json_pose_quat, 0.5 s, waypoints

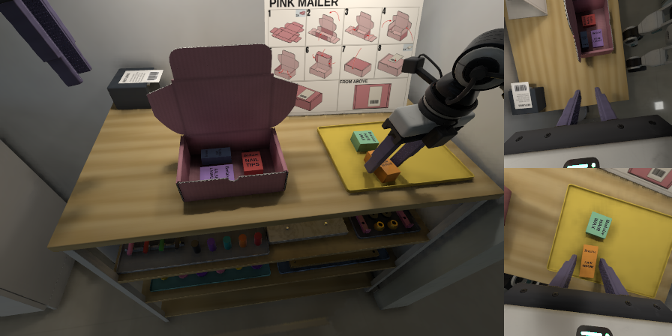R 468 -354 31, 20 3 -98, 13 -99 0, 56. L 573 228 234, -1 -18 -98, -100 2 0, 34. Head -8 48. Camera 148 -11 423, 66 -9 -74, -14 -99 0
{"right": {"position": [0.468, -0.354, 0.031], "rotation": [0.008, -0.993, -0.064, -0.102], "gripper": 0.056}, "left": {"position": [0.573, 0.228, 0.234], "rotation": [0.065, 0.699, -0.710, 0.061], "gripper": 0.034}, "head": [-0.139, 0.840]}

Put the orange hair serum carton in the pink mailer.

{"right": {"position": [0.468, -0.354, 0.022], "rotation": [0.008, -0.993, -0.064, -0.103], "gripper": 0.016}, "head": [-0.139, 0.839]}
